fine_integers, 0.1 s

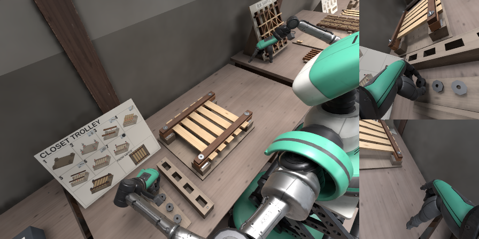R 507 -352 216, 0 0 -100, 82 57 0, 70, tips 15 -12 123, 15 103 125, 6 44 74, -10 40 66, -21 39 60. L 451 509 46, 1 1 -100, -44 90 0, 13, tips 15 -27 124, 15 -66 125, 6 -44 65, -9 -41 58, -21 -40 52. Base. Camera 127 580 758, 54 -41 -73, -69 -72 -10
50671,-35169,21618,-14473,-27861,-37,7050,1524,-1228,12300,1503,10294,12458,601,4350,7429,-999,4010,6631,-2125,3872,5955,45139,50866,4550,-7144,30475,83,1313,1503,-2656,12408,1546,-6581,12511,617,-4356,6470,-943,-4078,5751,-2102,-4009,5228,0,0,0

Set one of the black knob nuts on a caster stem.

50647,-35192,21620,-14473,-27862,-44,7032,1518,-1208,12366,1569,10614,12395,610,4393,7391,-1005,4030,6620,-2102,3869,5952,45736,48709,8412,-7282,30449,83,0,1604,-3997,12053,1739,-5141,12107,602,-4458,6331,-1043,-4163,5675,-2057,-4009,5230,4,0,-3
